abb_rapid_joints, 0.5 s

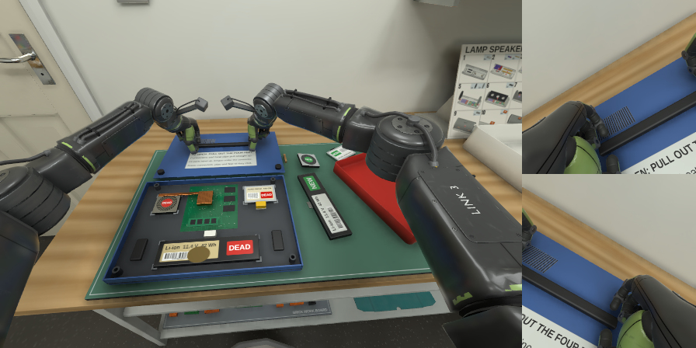R joints 93 13 -96 55 75 -57 55, 685 -47 793, -4 18 -98, 100 -5 -5, 16, tips 17 25 106, 17 69 108, 6 44 74, -10 41 64, -21 39 59. L joints 84 21 -77 55 68 -61 35, 695 125 793, -5 -16 -99, -100 5 4, 16, tips 17 -25 106, 17 -68 108, 6 -43 74, -10 -41 64, -22 -39 59. Torso joints 233. Base. Head -7 43. Camera 106 -10 1207, 72 -9 -68, -12 -99 0
T_ROB_R: MoveAbsJ [92.5,13.1,-96.1,54.8,75.1,-56.9,54.6], vmax, fine, tool0;
T_ROB_R: g_MoveTo 16.1;
T_ROB_R: Set_thumb [16.7,25.3,106.4];
T_ROB_R: Set_index [17.1,69.0,107.8];
T_ROB_R: Set_middle [6.4,43.6,74.0];
T_ROB_R: Set_ring [-10.0,40.5,63.8];
T_ROB_R: Set_little [-21.1,38.9,58.9];
T_ROB_L: MoveAbsJ [84.0,21.5,-77.1,55.2,68.2,-61.3,35.5], vmax, fine, tool0;
T_ROB_L: g_MoveTo 15.7;
T_ROB_L: Set_thumb [17.3,-25.1,106.5];
T_ROB_L: Set_index [17.1,-68.3,107.7];
T_ROB_L: Set_middle [6.4,-43.4,73.6];
T_ROB_L: Set_ring [-10.2,-40.6,64.0];
T_ROB_L: Set_little [-21.6,-39.4,59.1];
Set_torso [233.0];
Set_base [0.0,0.0,0.0];
Set_head [-7.1,43.0];

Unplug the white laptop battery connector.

T_ROB_R: MoveAbsJ [96.6,17.0,-92.7,61.6,77.5,-61.4,49.3], vmax, fine, tool0;
T_ROB_R: Set_thumb [16.6,25.3,106.4];
T_ROB_R: Set_index [17.1,69.1,107.7];
T_ROB_R: Set_middle [6.4,43.8,74.3];
T_ROB_R: Set_ring [-10.0,40.5,65.8];
T_ROB_R: Set_little [-21.2,38.9,59.7];
T_ROB_L: MoveAbsJ [86.8,25.8,-74.2,64.8,71.9,-67.3,30.4], vmax, fine, tool0;
T_ROB_L: g_MoveTo 15.9;
T_ROB_L: Set_thumb [17.4,-25.6,106.6];
T_ROB_L: Set_index [17.1,-68.1,107.6];
T_ROB_L: Set_middle [6.4,-43.4,74.4];
T_ROB_L: Set_ring [-10.2,-40.6,65.4];
T_ROB_L: Set_little [-20.8,-39.5,59.5];
